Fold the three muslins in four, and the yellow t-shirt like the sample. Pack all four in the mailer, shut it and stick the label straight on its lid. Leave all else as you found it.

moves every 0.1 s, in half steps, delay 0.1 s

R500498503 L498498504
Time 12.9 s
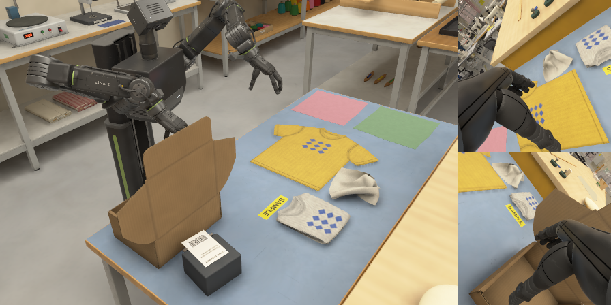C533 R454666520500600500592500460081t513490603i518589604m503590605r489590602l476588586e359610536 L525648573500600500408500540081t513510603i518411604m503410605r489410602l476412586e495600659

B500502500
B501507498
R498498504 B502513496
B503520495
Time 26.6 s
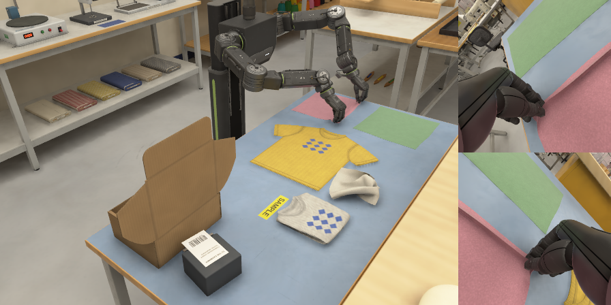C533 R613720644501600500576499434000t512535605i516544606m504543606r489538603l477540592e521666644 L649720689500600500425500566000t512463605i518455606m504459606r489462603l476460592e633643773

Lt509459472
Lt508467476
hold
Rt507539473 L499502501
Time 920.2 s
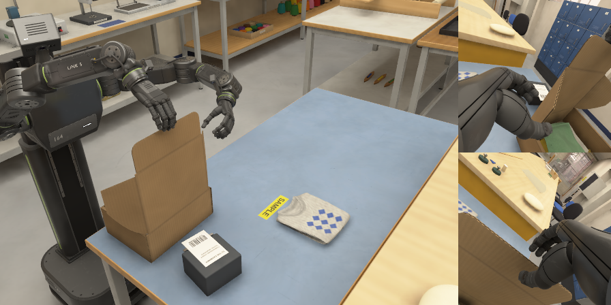C533 R453626477513598488575483436031t513518604i518561605m504562605r490562602l477563592e357608504 L479658526430542442436500577044t512489604i517432605m503432605r490432602l477430592e452649631

R500528497t500499500i500499500
R500522497
R499516499
hold
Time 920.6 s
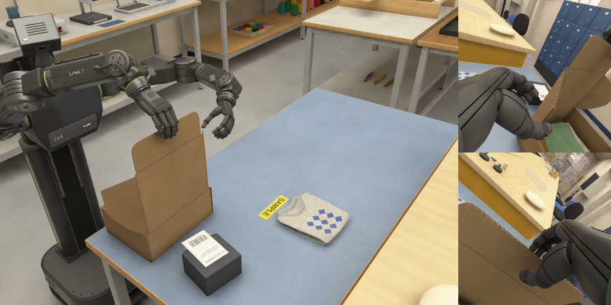C533 R454631476513598489575483436030t513518604i518560605m504560605r490562602l477563592e357610502 L479658526430542442436500577044t512489604i517432605m503432605r490432602l477430592e452649631

hold
hold
R496500501t500503500i500498500m500498500r500498500l500499500
Rt500505500i500495500m500495500r500495500l500496500
hold
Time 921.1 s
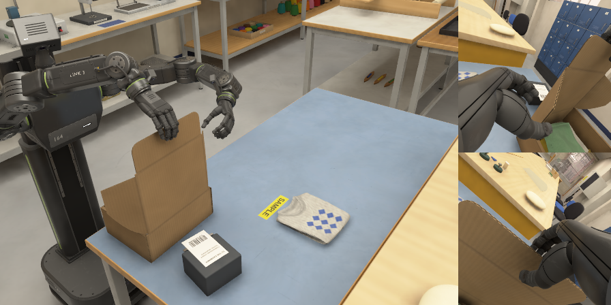C533 R454632476513598489575483436028t513519604i518559605m504559605r490560602l477563592e357610502 L479658526430542442436500577044t512489604i517432605m503432605r490432602l477430592e452649631

Rt500504500i500495500m500495500r500495500l500496500
Rt500504500i500495500m500495500r500495500l500495500
Rt500504500i500495500m500495500r499495500l500495500
Rt500504500i500495500m500495500r500495500l500494500
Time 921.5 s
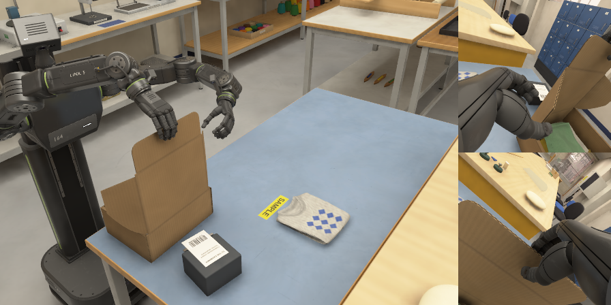C533 R454632476513598489575483436016t513524604i518552605m504553605r490554602l477557592e357610502 L479658526430542442436500577044t512489604i517432605m503432605r490432602l477430592e452649631

Rt500504500i500495500m500495500r500495500l500494500
Rt500504500i500495500m500495500r500495500l500494500
Rt500504500i500495500m500495500r500495500l500494500
Rt500504500i500495500m500495500r500495500l500494499
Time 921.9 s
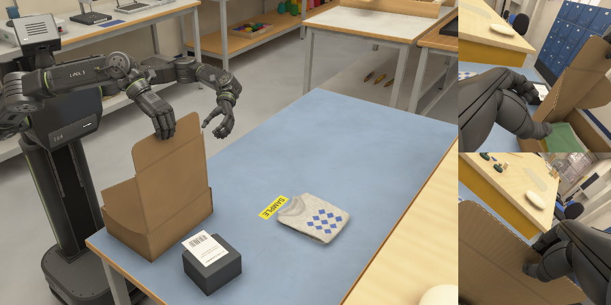C533 R454632476513598489575483436006t513529604i518547605m504547605r490548602l477550592e357610502 L479658526430542442436500577044t512489604i517432605m503432605r490432602l477430592e452649631

Rt500505500i500496500m500496500r500495500
Rt500501499i500498499m500499499r500495500l500496500
Rt500507497i500496498m500499499r500495499l500498500
R496500498t501514494i499495497m500498498r500498499l501499500
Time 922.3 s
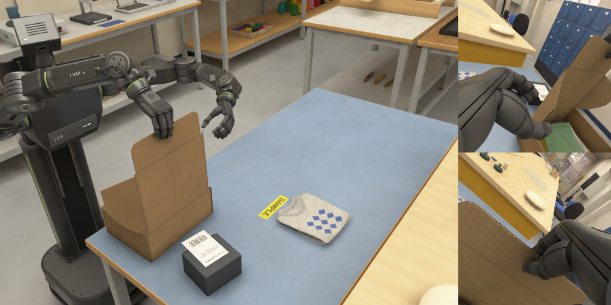C533 R454632476513598489575483436001t513529605i518542605m504543605r489543603l476544592e357610502 L479658526430542442436500577044t512489604i517432605m503432605r490432602l477430592e452649631

Rt502518493i499495497m500497498r500498499l501499500
Ri500496498
Rt502516494i500496498m500498499l500499500
Ri500496498r501498499l499499499
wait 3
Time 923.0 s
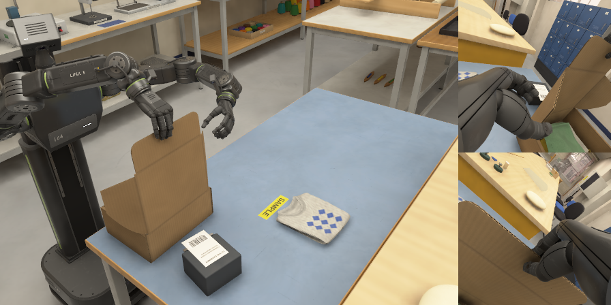C533 R454632476513599489575483436000t513530604i517541605m503542604r489542602l476543592e357610502 L479658526430542442436500577044t512489604i517432605m503432605r490432602l477430592e452649631

R491498503497500494500
R487498507493500490500
R483500511489500485500
R478502515486500483500
R475504518484500480500e455482479
